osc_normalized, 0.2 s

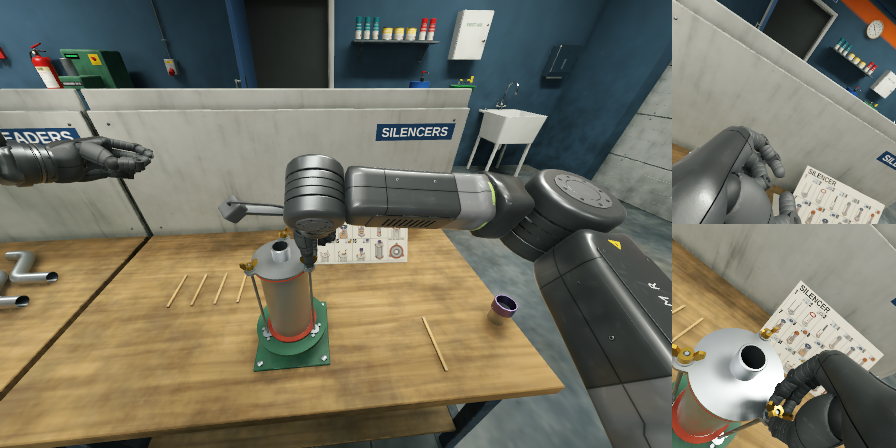R 454 15 312, 1 1 -100, 100 0 1, 6, tips 15 35 124, 25 57 126, 6 56 125, -10 43 56, -22 42 51. L 591 312 469, 32 -88 -34, -94 -34 0, 7, tips 18 -31 107, 18 -63 108, 7 -44 74, -10 -40 66, -22 -39 59. Base. Head -5 31. Camera 108 -6 628, 82 -8 -56, -9 -100 1

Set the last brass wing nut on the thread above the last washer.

[0.005, 0.001, 0.002, 0.000, 0.000, 0.000, 0.89, -0.010, -0.070, 0.022, 0.015, 0.063, 0.024, -0.002, 0.013, 0.007, 0.000, 0.000, 0.000, 0.000, 0.000, 0.000, 0.000, 0.000, 0.000, 0.000, 0.000, 0.000, 0.84, 0.000, 0.000, 0.000, 0.000, 0.000, 0.000, 0.000, 0.000, 0.000, 0.000, 0.000, 0.000, 0.000, 0.000, 0.000, 0.000, 0.000, 0.000, 0.000, 0.000]
